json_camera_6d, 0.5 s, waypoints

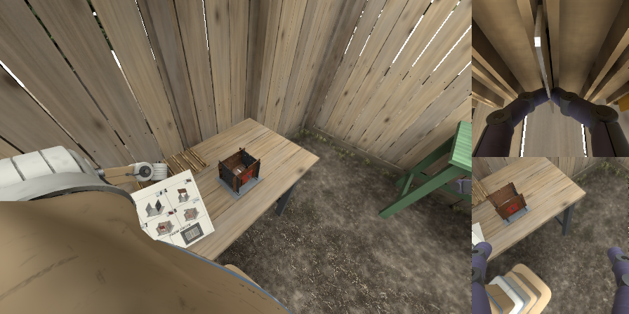R 342 36 185, -9 2 100, 100 2 9, 126, tips 0 -74 146, 0 74 147. L -404 91 841, -40 13 91, -77 49 -41, 0, tips 0 7 146, 0 -7 146. Base. Head 36 46. Camera 712, 0 -69 -72
{"right": {"position": [0.342, 0.036, 0.185], "rotation": [0.015, -1.000, 0.023, 0.996, 0.017, 0.089], "gripper": 0.126, "thumb": [0.000, -0.074, 0.146], "index": [0.000, 0.074, 0.147]}, "left": {"position": [-0.404, 0.091, 0.841], "rotation": [0.498, 0.862, 0.094, -0.770, 0.489, -0.410], "gripper": 0.000, "thumb": [0.000, 0.007, 0.146], "index": [0.000, -0.007, 0.146]}, "base": [0.000, 0.000, 0.000], "head": [0.627, 0.802]}

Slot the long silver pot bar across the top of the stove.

{"right": {"position": [0.342, 0.036, 0.185], "rotation": [0.016, -1.000, 0.023, 0.996, 0.018, 0.090], "gripper": 0.126, "thumb": [0.000, -0.074, 0.146], "index": [0.000, 0.074, 0.147]}, "left": {"position": [-0.404, 0.080, 0.830], "rotation": [0.492, 0.866, 0.090, -0.774, 0.482, -0.410], "gripper": 0.000, "thumb": [0.000, -0.017, 0.131], "index": [0.000, 0.028, 0.122]}, "base": [0.000, 0.000, 0.000], "head": [0.626, 0.802]}
